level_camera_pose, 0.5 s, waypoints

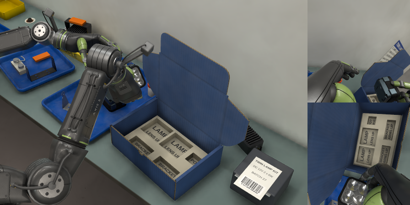R -58 721 872, -2 45 89, 41 82 -41, 40, tips 15 10 125, 15 84 125, 6 45 63, -10 43 56, -22 42 50. L -148 733 983, 55 22 -80, -83 5 -56, 95, tips 15 9 124, 21 -101 126, 4 -102 125, -13 -103 121, -28 -101 104. Base. Camera 913, 0 68 73, 100 -1 0
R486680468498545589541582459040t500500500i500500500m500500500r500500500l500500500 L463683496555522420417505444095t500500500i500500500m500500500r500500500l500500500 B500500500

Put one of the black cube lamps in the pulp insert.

R495686462512580558561540431025t502529495i503469494 L463696499541571442418501443095m500500499l500499500
